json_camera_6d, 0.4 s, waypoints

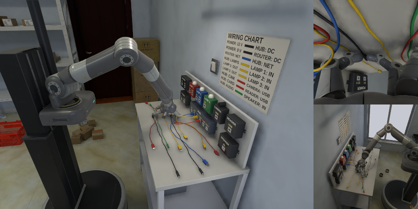R 104 88 1298, 19 56 80, -90 -24 38, 8, tips 0 -19 157, 30 128 154, 0 12 160, -30 125 157. Camera 671, -1 -89 -45
{"arm": {"position": [0.104, 0.088, 1.298], "rotation": [-0.404, 0.790, -0.460, -0.895, -0.239, 0.376], "gripper": 0.008, "thumb": [0.000, -0.019, 0.157], "index": [0.030, 0.128, 0.154], "middle": [0.000, 0.012, 0.160], "ring": [-0.030, 0.125, 0.157]}}

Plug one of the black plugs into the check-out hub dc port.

{"arm": {"position": [0.102, 0.092, 1.301], "rotation": [-0.400, 0.792, -0.461, -0.897, -0.235, 0.375], "gripper": 0.000, "thumb": [0.000, -0.015, 0.156], "index": [0.030, 0.122, 0.160], "middle": [0.000, 0.004, 0.157], "ring": [-0.030, 0.121, 0.160]}}
